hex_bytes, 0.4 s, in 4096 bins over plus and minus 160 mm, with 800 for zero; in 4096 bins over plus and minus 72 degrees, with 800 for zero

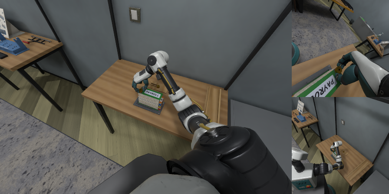R -25 523 489, 1 100 0, -99 1 -10, 21, tips 15 29 124, 24 65 125, 7 64 126, -10 40 66, -21 39 59. Base. Head -34 49. Camera 661, 1 77 64, 100 -1 0

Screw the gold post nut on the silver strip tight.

7FF8047FA7FB80176AF658008597E47FA7EC7FA7FA7E77F08008017DE8028067E0800800800800800
